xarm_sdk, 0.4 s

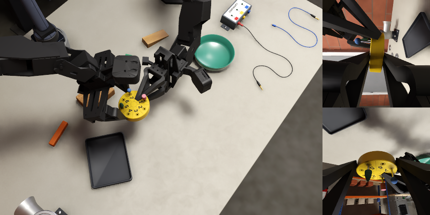R 337 -8 148, 39 36 -85, -66 75 2, 65. L 349 28 141, 18 -98 -3, 3 4 -100, 17. Camera 600 -196 807, -28 33 -90, 70 71 4
right.set_servo_cartesian([336.6, -7.6, 148.3, 178.9, 31.8, -139.3])
right.set_gripper_position(834)
left.set_servo_cartesian([349.3, 28.4, 140.8, -91.8, 2.2, -169.9])
left.set_gripper_position(224)

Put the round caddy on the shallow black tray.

right.set_servo_cartesian([336.8, -7.6, 148.4, 179.0, 31.9, -139.3])
right.set_gripper_position(802)
left.set_servo_cartesian([349.1, 28.3, 140.7, -91.8, 2.2, -169.9])
left.set_gripper_position(442)
